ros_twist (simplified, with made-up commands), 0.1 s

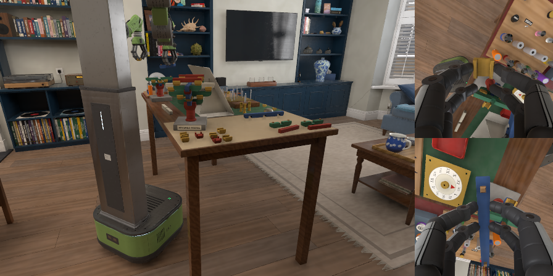R 543 111 1087, 0 -2 -100, -94 34 -1, 13, tips 18 -14 146, 18 15 146, -18 15 146, -18 -14 146. L 525 383 1129, 0 0 -100, 96 -28 0, 27, tips 18 21 147, 18 -22 147, -18 -17 146, -18 17 146. Base. Camera -946 -1036 1158, 82 47 -33, 49 -87 -1

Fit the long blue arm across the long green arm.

right_twist: {linear: {x: -0.122, y: 0.109, z: -0.138}, angular: {x: 0.00, y: 0.02, z: -0.84}}
right_gripper: {position: 0.000}
right_thumb: {thumb_x: 0.000, thumb_y: 0.000, thumb_z: 0.000}
right_index: {index_x: 0.000, index_y: 0.000, index_z: 0.000}
right_middle: {middle_x: 0.000, middle_y: 0.000, middle_z: 0.000}
right_ring: {ring_x: 0.000, ring_y: 0.000, ring_z: 0.000}
left_twist: {linear: {x: -0.080, y: 0.103, z: -0.020}, angular: {x: -0.03, y: -0.02, z: 0.21}}
left_gripper: {position: 0.012}
left_thumb: {thumb_x: 0.000, thumb_y: 0.000, thumb_z: 0.000}
left_index: {index_x: 0.000, index_y: 0.000, index_z: 0.000}
left_middle: {middle_x: 0.000, middle_y: 0.000, middle_z: 0.000}
left_ring: {ring_x: 0.000, ring_y: 0.000, ring_z: 0.000}
cmd_vel: {linear: {x: 0.000, y: 0.000}, angular: {z: 0.00}}
